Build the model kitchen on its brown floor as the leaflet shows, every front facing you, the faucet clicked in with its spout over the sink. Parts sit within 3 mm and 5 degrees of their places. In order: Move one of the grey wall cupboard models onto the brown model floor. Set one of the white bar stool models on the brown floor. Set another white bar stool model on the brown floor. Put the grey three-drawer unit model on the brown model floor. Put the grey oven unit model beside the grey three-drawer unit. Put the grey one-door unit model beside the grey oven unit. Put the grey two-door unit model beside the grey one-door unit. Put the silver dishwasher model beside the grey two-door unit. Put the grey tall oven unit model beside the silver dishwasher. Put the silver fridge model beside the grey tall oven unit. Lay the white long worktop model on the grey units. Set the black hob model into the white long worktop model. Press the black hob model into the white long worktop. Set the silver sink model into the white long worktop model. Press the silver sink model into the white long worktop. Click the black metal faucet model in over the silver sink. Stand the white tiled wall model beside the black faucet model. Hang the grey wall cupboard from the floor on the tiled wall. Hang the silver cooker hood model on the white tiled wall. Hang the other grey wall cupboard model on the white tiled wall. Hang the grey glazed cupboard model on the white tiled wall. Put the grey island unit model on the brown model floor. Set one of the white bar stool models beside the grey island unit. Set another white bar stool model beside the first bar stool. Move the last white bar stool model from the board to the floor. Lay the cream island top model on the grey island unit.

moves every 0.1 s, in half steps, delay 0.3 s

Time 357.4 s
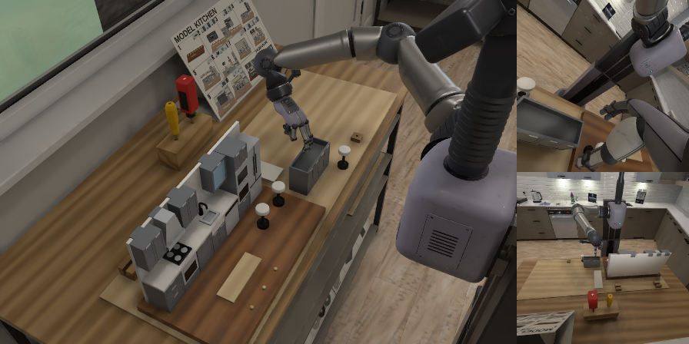C543 R517705494500600500562500421069t513498605i520580605m505580606r492534556e571644501

R515516505502478499500
hold
R502500499
hold
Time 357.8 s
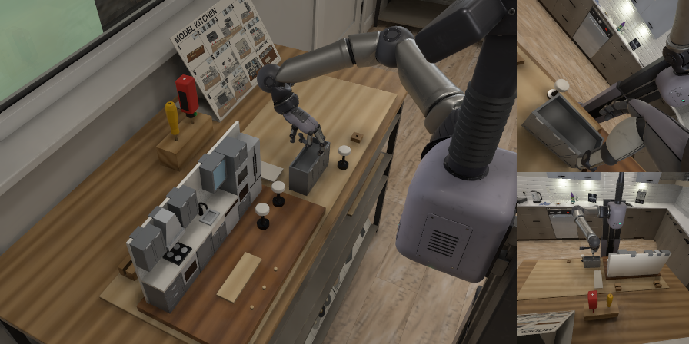C543 R524713498500600499584500446069t513498605i520580605m505580606r492534556e571646501

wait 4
R505506506
R509516513e507514505
R510526515
R508532512
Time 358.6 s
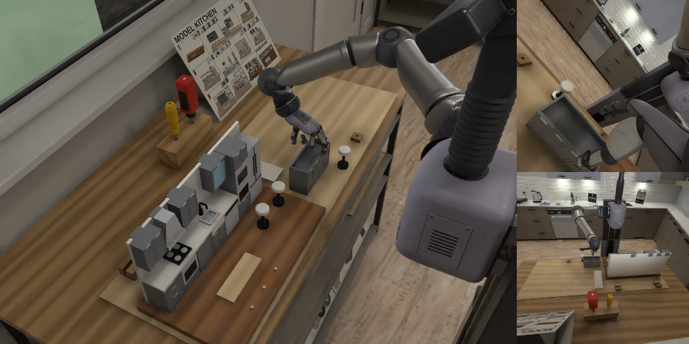C543 R524714499500600500587499450069t513498605i520580605m505580606r492534556e571646501

R505534506
R503536500
R502536499
R500534497
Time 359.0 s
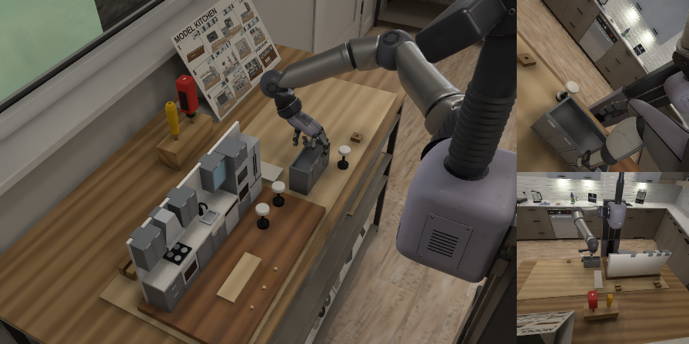C543 R526718501500600500587499450069t513498605i520580605m505580606r492534556e571648502

R500522497
R500510497
hold
Rt500503500i500496500m500496500
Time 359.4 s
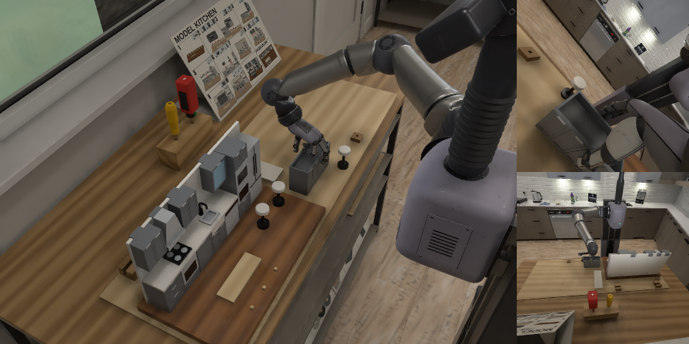C543 R526725502501600500586499450069t513498605i520580605m505580606r492534556e570651502

Rt500504500
Rt500504500i500495500m500496500
Rt500504500i500495500m500495500
Rt500504500i500495500m500495500
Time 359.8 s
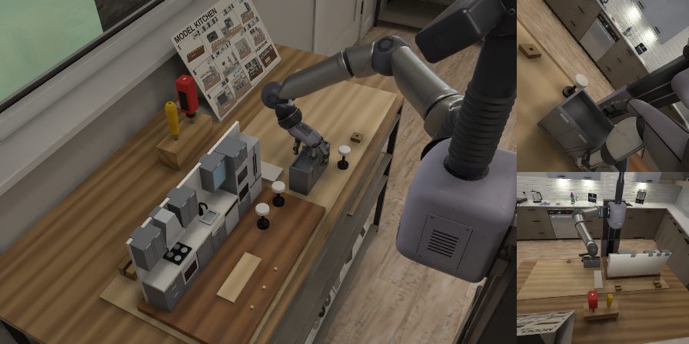C543 R526726502500600500587500450068t513499605i520579605m505579606r492534556e570652502

Ri500495500m500495500
Rt500504500i500495500m500495500
Rt500504500i499500500m500498500
Rm500501500
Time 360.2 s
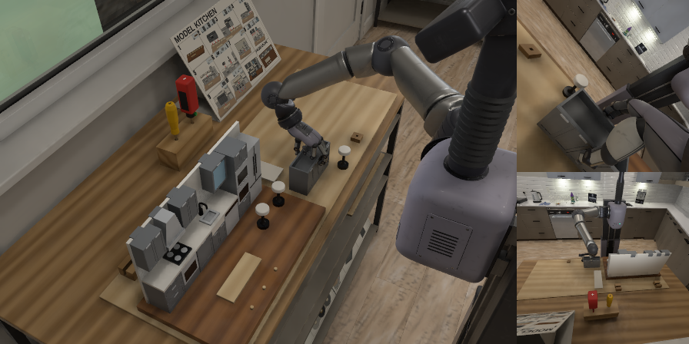C543 R526726502500600500587500450057t513504605i520573605m505573606r492534556e570652502

Ri500498500m500498499
Rt500508500i500493500m500493499r500500498
Rt501514499i500489499m500490498
Rt501516498i499490499m500490498r500500497
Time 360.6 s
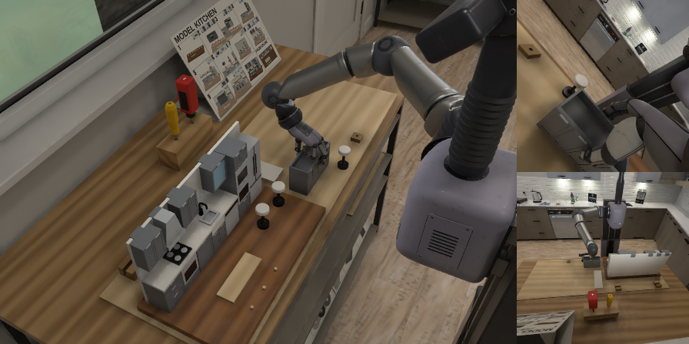C543 R526726502500600500587500450052t513507605i520572605m505572606r492534556e570652502

Rt501517498i499490499m500490498
Rr500500498
Rr500500498
Rr500500498
hold
Rr500500498
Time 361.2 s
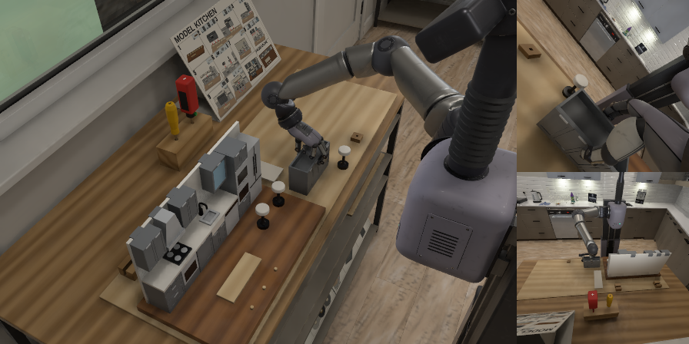C543 R526726502501600500587499450049t513508605i520569605m505569605r492534551e570652502

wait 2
R499478498r500501498
R498456494501506502500
R493424485501522502500
R489400472501542502500
R485386463500558500500r500501499e532466504
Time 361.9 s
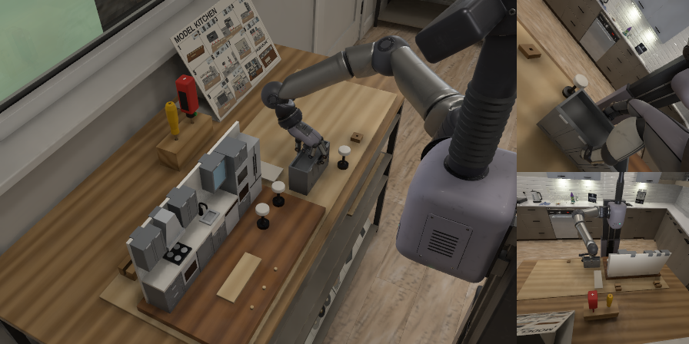C543 R526725502501600500587499450049t513507605i520569605m505569605r492534548e570650502

R481384459500568500500e535470504
R479390457499570498500
R479398457500572500500
R481406456500572500500
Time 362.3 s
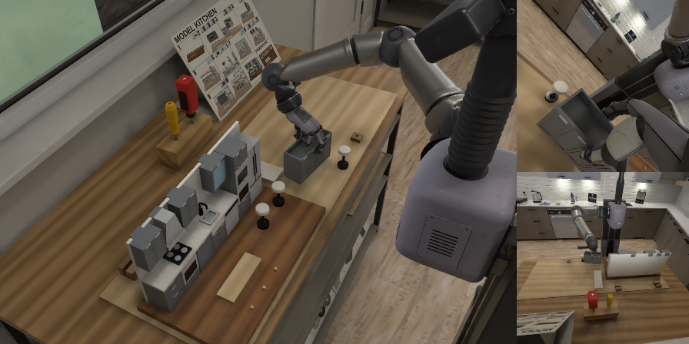C543 R524711498500600501575501433049t513507605i520569605m505569605r492535547e574645502

R480410454500574500500
R481412456498574501500
R479414457498574501500
R481414456500572500500
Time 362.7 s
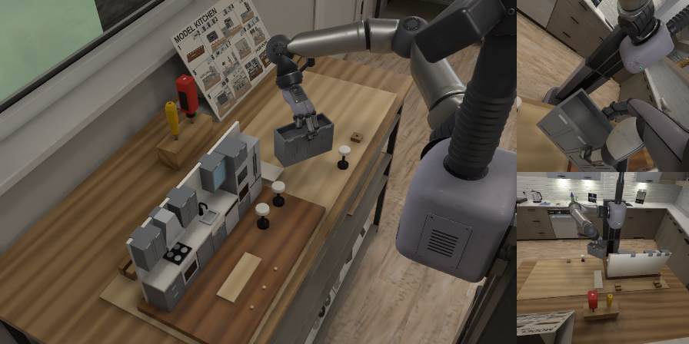C543 R520693491500600501540501408049t513507605i520569605m505569605r492536547e581640503

R480414454500572500500
R481418456500568500500
R482426460498562501500
R487440469498550501500
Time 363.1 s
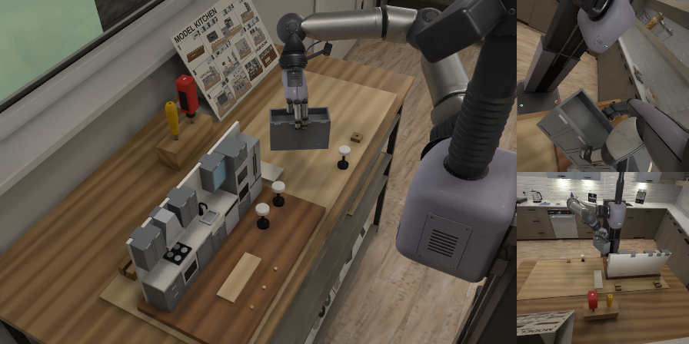C543 R517679484500600501496501400049t513507605i520569605m505569605r492536547e588636502

R489456478500536500500
R494474487499522498500t500518498i500491499
hold
hold
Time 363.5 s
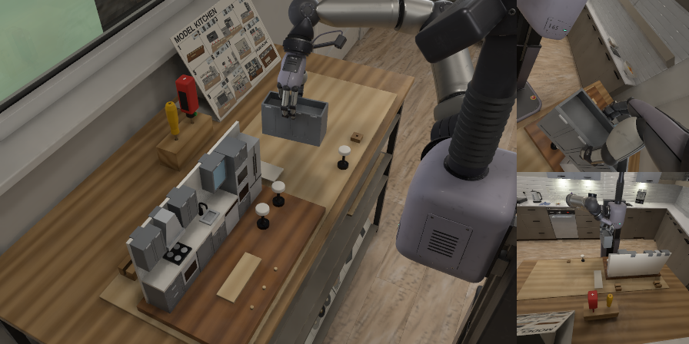C543 R514666478500600501460501409049t513507605i520569605m505569605r492536547e594631501

R500496497
hold
hold
hold
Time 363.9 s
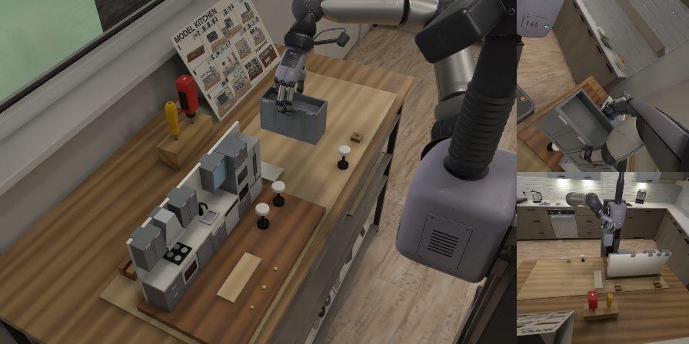C543 R513663476501600500451500413049t513507605i521569605m505569605r492536547e595630500

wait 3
B500504500
R500498494 B500515500
R499496493 B500530499
B501545499
B501555499
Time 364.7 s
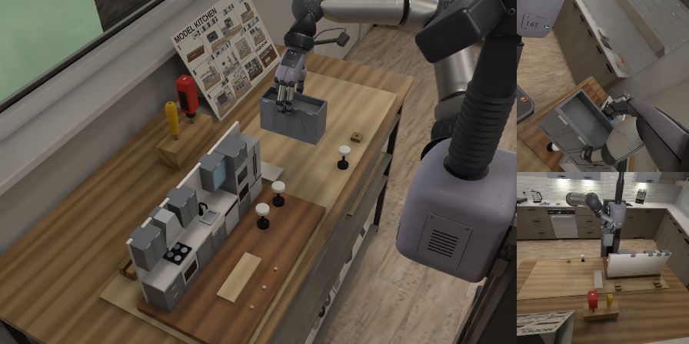C543 R513663476501600500451500413049t512507605i521569605m505569605r492536547e594630500

B501559499
B501557499
B501550499
R504498505 B500538500
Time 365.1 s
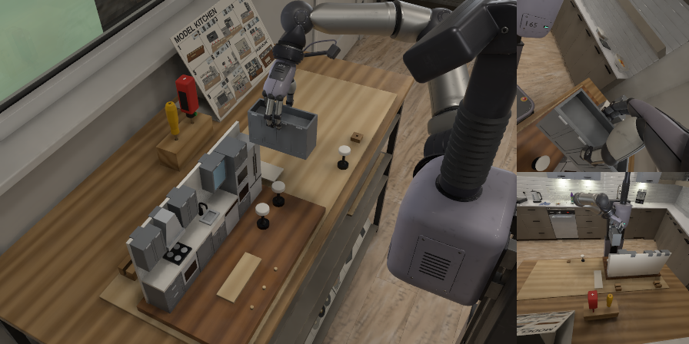C543 R505663461501600500451500413049t512507605i521569605m505569605r492536547e586629485

B500522500
hold
hold
Rt502518498m499492499
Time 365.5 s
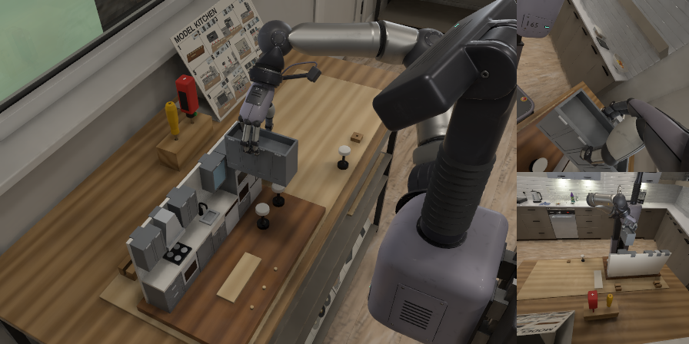C543 R494663443501600500451501413049t512507605i521569605m505569605r492536547e577630467

hold
hold
hold
hold
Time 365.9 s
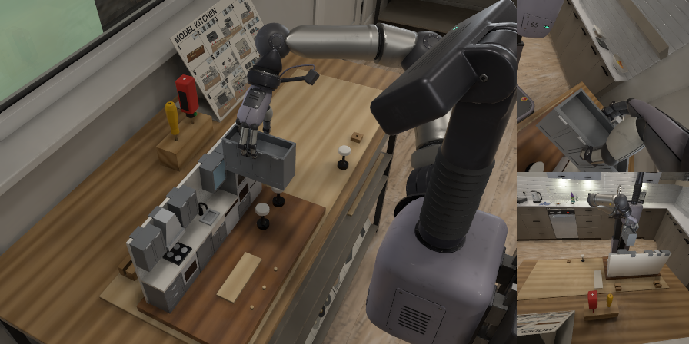C543 R494663443500600500451500413049t513507605i521569605m505569605r492536547e576630465

hold
hold
hold
hold
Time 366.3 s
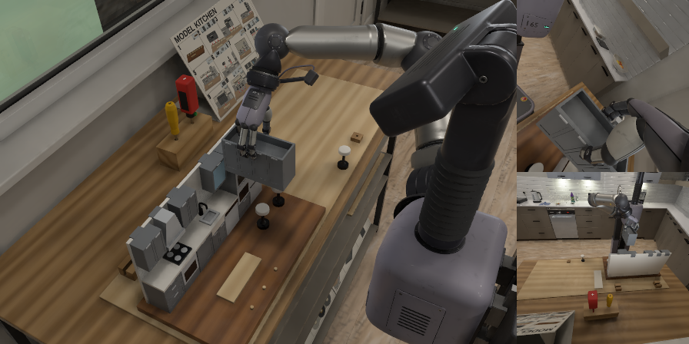C543 R494663442501600500451500413049t513507605i521569605m505569605r492536547e576630465

R498506491500508500500
R496518485500520500500
R491538477500536500500
R486552468500550500500
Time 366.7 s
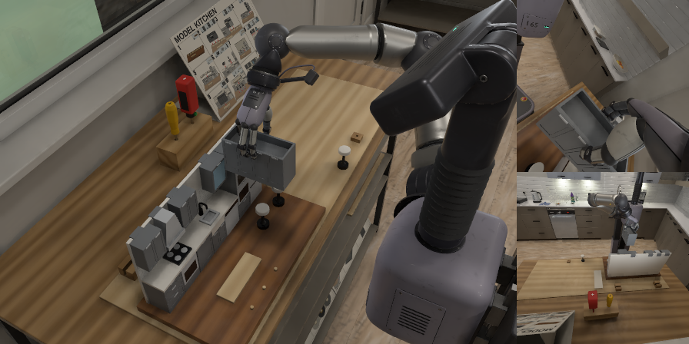C543 R494663442501600500451500413049t513507605i521569605m505569605r492536547e576630465

R482564460500560500500
R479570457501566502500
R480572454501568502500
R478574453501570502500
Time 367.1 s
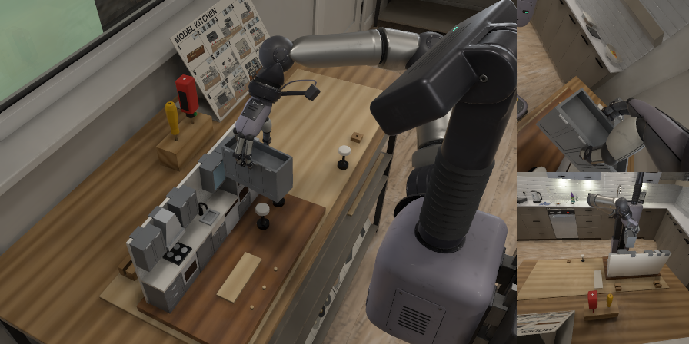C543 R492669439501600500436501423049t513507605i521569605m505569605r492536547e578630466

R478572453500568500500e462430461
R478570456500566500500e440406438
R482566460500562500500e422404424
R485562463500556500500e420436440
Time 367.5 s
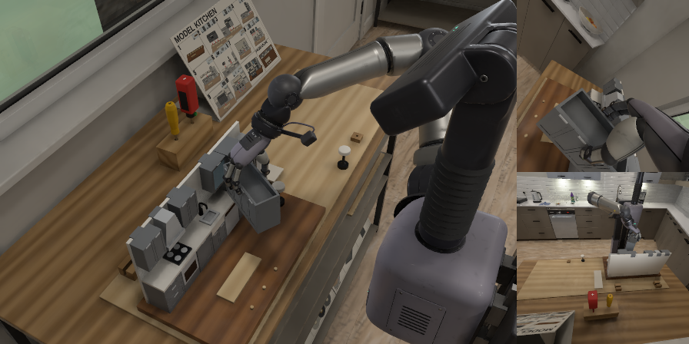C543 R489682432501600500411501455049t513507605i521569605m505569605r492536547e578626464

R486560465500554500500e420482471
R483564465500560500500e410516490
R479568463501566502500t500518498e393526486
R476568460500566503500e386532477
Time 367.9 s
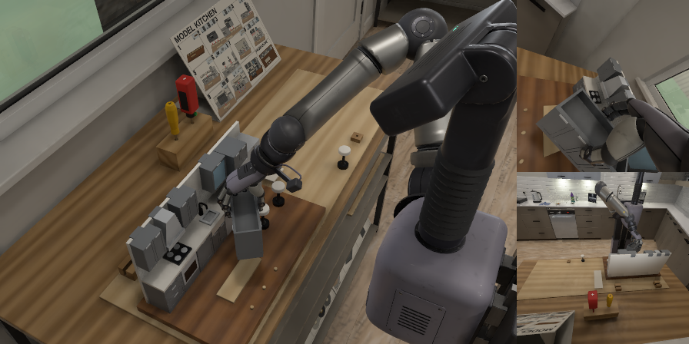C543 R485695425502600500400502492049t513507605i521569605m505569605r492536547e566611453

R479564460500558503500
R486556468500542503500
R493544482498528501500
R498526491
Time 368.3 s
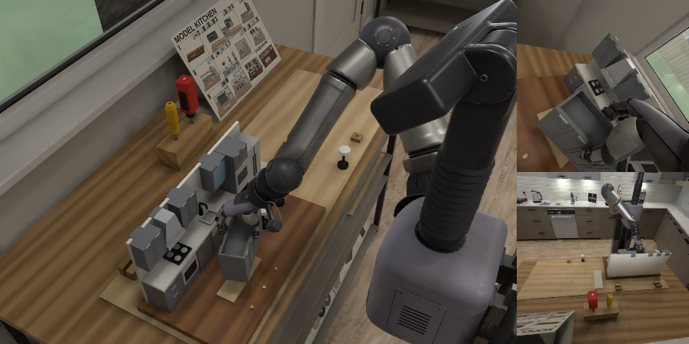C543 R482707420502600500404502528049t513507605i521569605m505569605r492536547e549615450

R500510497500506500500
hold
hold
hold
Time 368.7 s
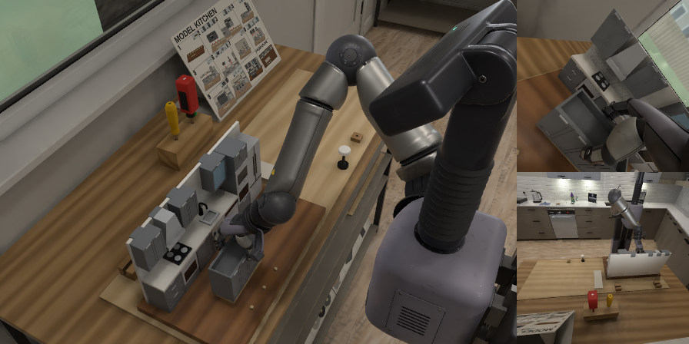C543 R480716416501600499412501547049t513507605i521569605m505569605r492536547e537620447

hold
hold
hold
R503502497501500502500
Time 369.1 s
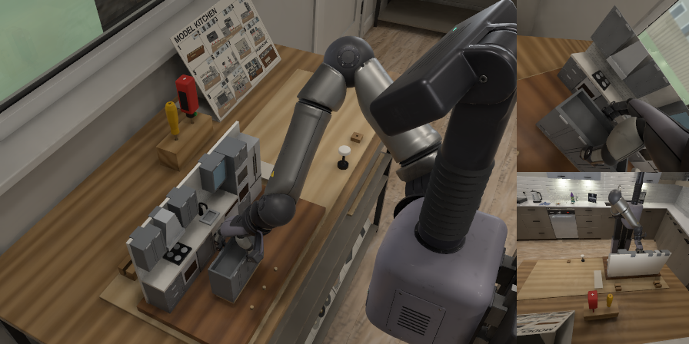C543 R480716416501600500412501548049t513507605i521569605m505569605r492536547e536620447

R503506497503500500500
R503512500503500500500
R500512500
R502510499
R500510497
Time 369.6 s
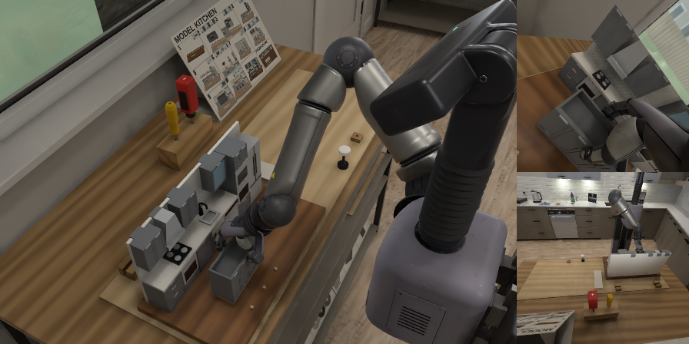C543 R480717416501600500412501548049t513507605i521569605m505569605r492536547e536621447

R502508499
R502508499
R502506499
R500506497
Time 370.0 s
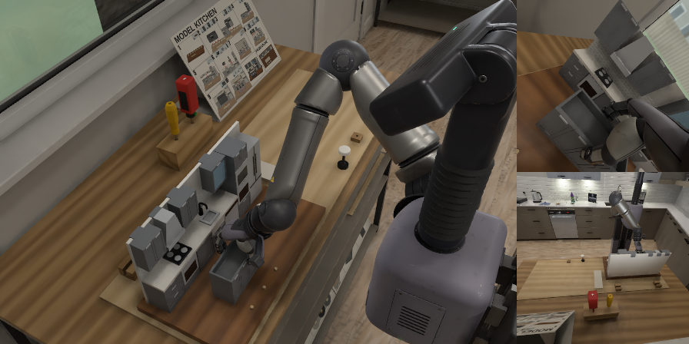C543 R480719416501600501412500548049t513507605i521569605m505569605r492536547e534623447

hold
hold
hold
hold
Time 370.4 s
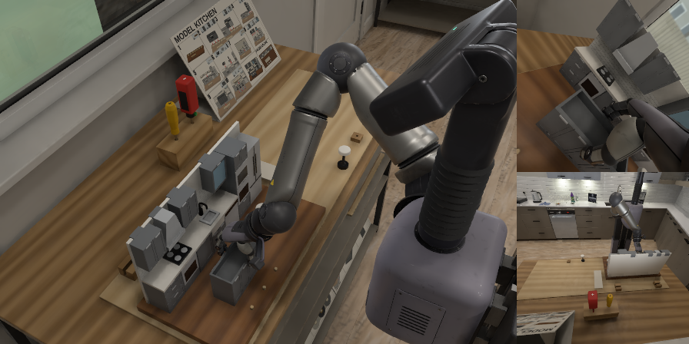C543 R480721416501600501412500548049t513507605i521569605m505569605r492536547e533624447

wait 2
R500500497t500509500i499496500m500496500
Rt501500500i500499500m500499500
Rt500499500i500502500m500501500
Rt500498500i500503500m500503500
Rt500497500i500504500m500504500
Rt500494500i500507500m500507500r500499502
Rt500496500r500499504
Rr500498506
Rr500499505
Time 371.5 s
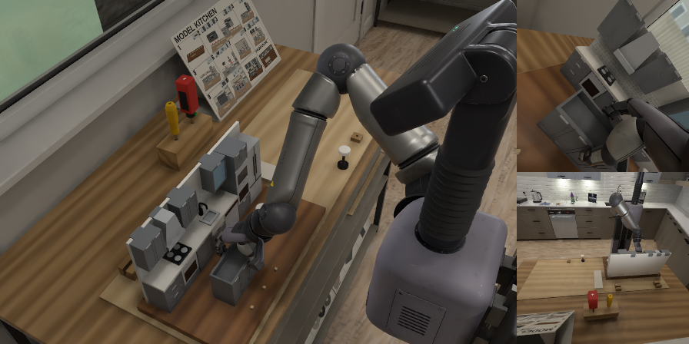C543 R480722416501600501412500548055t512505605i520572605m505572606r492536547e533624447

Rr500499505
Rr500500503
hold
hold
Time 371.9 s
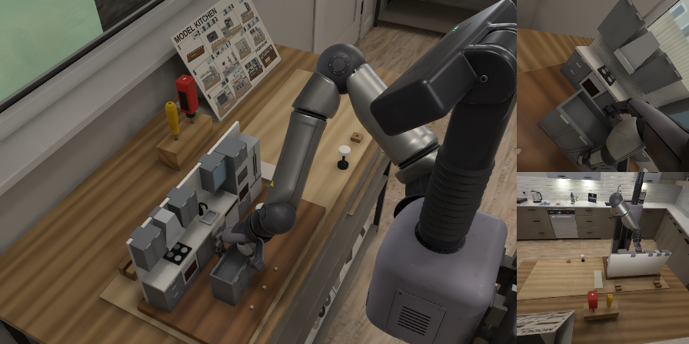C543 R480722416501600501412500548064t512501605i520578605m505578606r492534552e533624447

R502476499
R500454500500498500500
R495438515500482500500
R492442531500464500500t500503500i500496500m501496500
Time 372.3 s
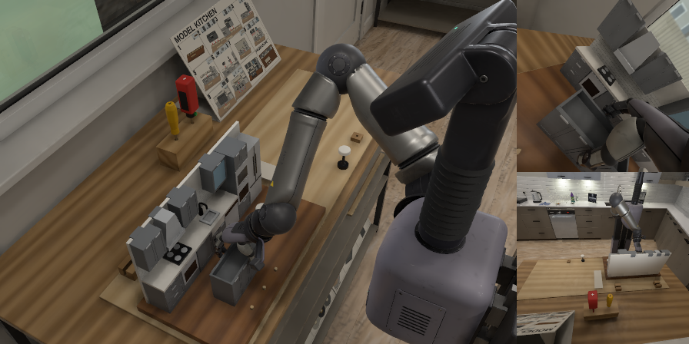C543 R480721416501600501412500548065t512501605i520578605m505578606r492534555e533624447

R488458539500458500500t500504500i500495500
R490476535501464502500t500504500i500495500m500495500
R494490521501478502500t500504500i500495500m500495500
Rt500504500
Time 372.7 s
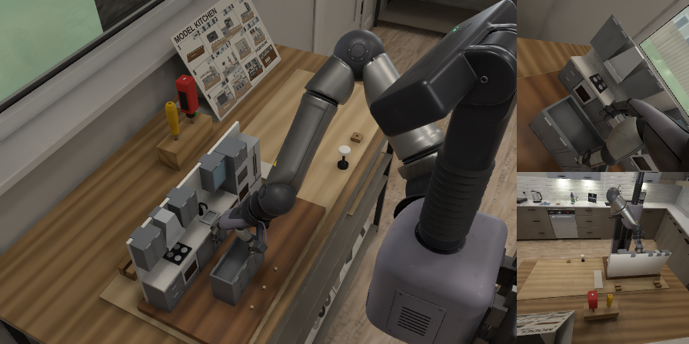C543 R479712419501600501407501536062t513502605i520576605m505576606r492534555e541618448

Rt500500499i500499500m500499500
Rt500506500i499497500m500497499
Rt500502500i499500500m500500499
B499499500
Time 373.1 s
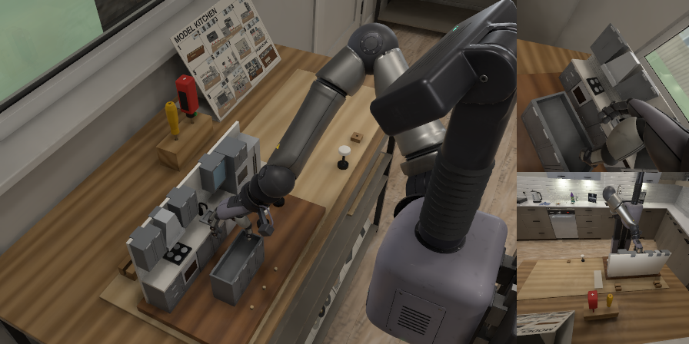C543 R478710423500600501403500524051t513506605i520570605m505571606r492534555e547617451

Ri500501500m500501500 B494492500
R500500497 B485480500
B476468500
B471461501
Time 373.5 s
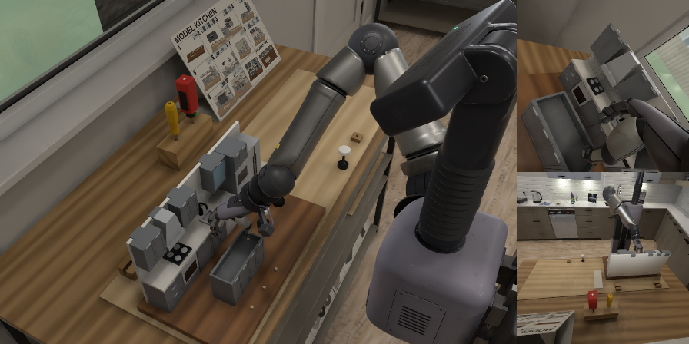C543 R478710423500600501403500524049t513509605i519570605m505570605r492534555e547617451

B472462501
B478469500
B487483500
hold
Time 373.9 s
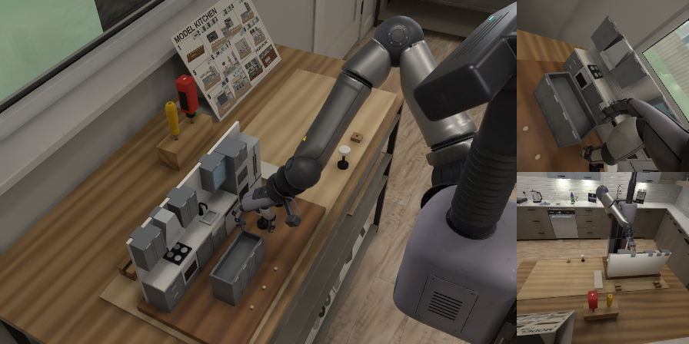C543 R494710430500600501403500524049t513509605i520570605m505570605r492534555e560617457

hold
hold
hold
hold
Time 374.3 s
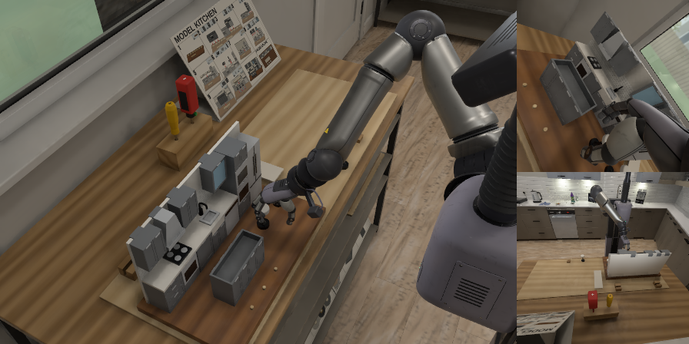C543 R500710433500600501403500524049t513509605i520570605m505570605r492534555e569617461

hold
hold
R496500498500498500500
R485500504500490500500
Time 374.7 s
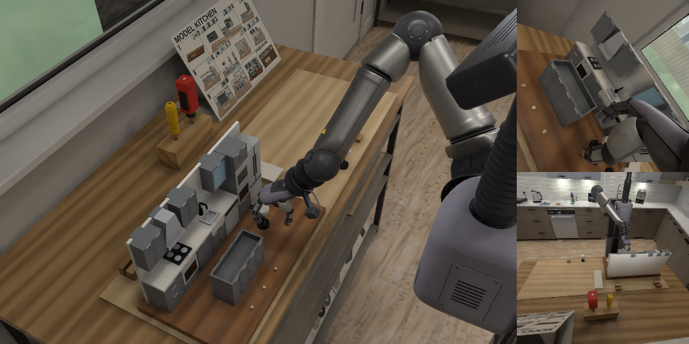C543 R501710433500600501403500524049t513509605i520570605m505570605r492534555e569617461

R471502512500478500500
R453504522500462500500
R442506534499448498500
R449508548499436498500
